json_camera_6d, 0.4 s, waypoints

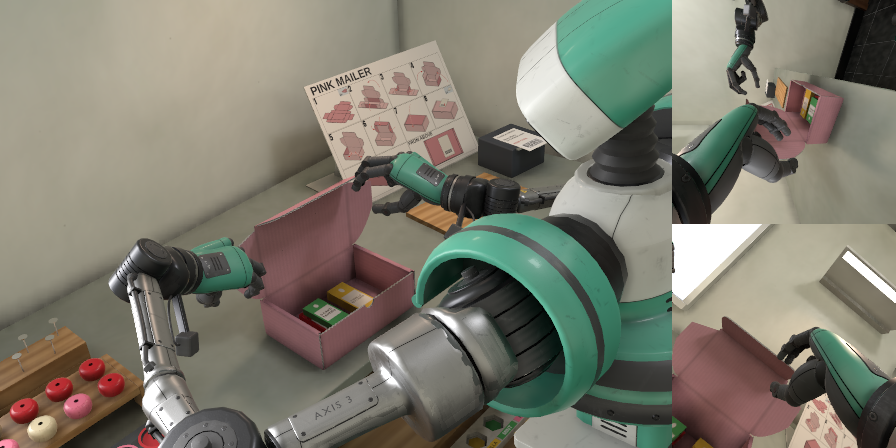R 56 -47 1208, -65 29 70, -58 -79 -21, 36, tips 15 22 124, 23 72 125, 6 73 125, -10 40 66, -21 39 60. L -157 105 1083, -10 37 92, -90 36 -24, 36, tips 15 -21 124, 24 -72 125, 6 -73 125, -10 -40 66, -21 -39 59. Base. Camera 808, -9 -86 -50
{"right": {"position": [0.056, -0.047, 1.208], "rotation": [-0.492, 0.542, -0.681, -0.580, -0.788, -0.208], "gripper": 0.036, "thumb": [0.015, 0.022, 0.124], "index": [0.023, 0.072, 0.125], "middle": [0.006, 0.073, 0.125], "ring": [-0.010, 0.040, 0.066], "little": [-0.021, 0.039, 0.060]}, "left": {"position": [-0.157, 0.105, 1.083], "rotation": [0.426, 0.854, -0.299, -0.899, 0.363, -0.244], "gripper": 0.036, "thumb": [0.015, -0.021, 0.124], "index": [0.024, -0.072, 0.125], "middle": [0.006, -0.073, 0.125], "ring": [-0.010, -0.040, 0.066], "little": [-0.021, -0.039, 0.059]}, "base": [0.000, 0.000, 0.000]}

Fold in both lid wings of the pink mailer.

{"right": {"position": [0.103, -0.058, 1.245], "rotation": [-0.088, 0.746, -0.660, -0.815, -0.435, -0.383], "gripper": 0.036, "thumb": [0.015, 0.022, 0.124], "index": [0.023, 0.072, 0.125], "middle": [0.006, 0.072, 0.125], "ring": [-0.010, 0.040, 0.066], "little": [-0.021, 0.039, 0.060]}, "left": {"position": [-0.164, 0.083, 1.124], "rotation": [0.143, 0.989, -0.028, -0.989, 0.144, 0.031], "gripper": 0.036, "thumb": [0.015, -0.022, 0.124], "index": [0.024, -0.072, 0.125], "middle": [0.006, -0.073, 0.125], "ring": [-0.010, -0.040, 0.066], "little": [-0.021, -0.039, 0.059]}, "base": [0.000, 0.000, 0.000]}
